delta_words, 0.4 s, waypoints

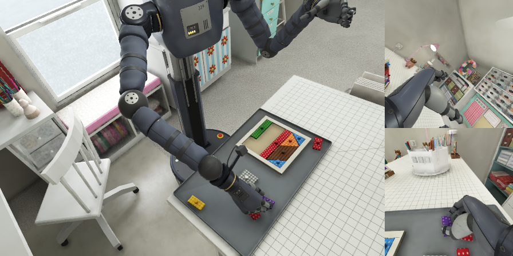R 130 758 355, 55 79 27, 43 0 -90, 13, tips 15 27 124, 15 66 126, 6 44 74, -10 40 66, -21 39 60. L 340 361 727, -66 -5 -75, -73 29 62, 96, tips 15 12 123, 21 -106 124, 4 -106 125, -13 -107 122, -28 -104 102. Camera 794, -10 74 67, 99 14 0

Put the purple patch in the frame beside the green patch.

R down 10 ccw 1 close 11t500507500i501490500m500500500r500500500l500500500 L right 0
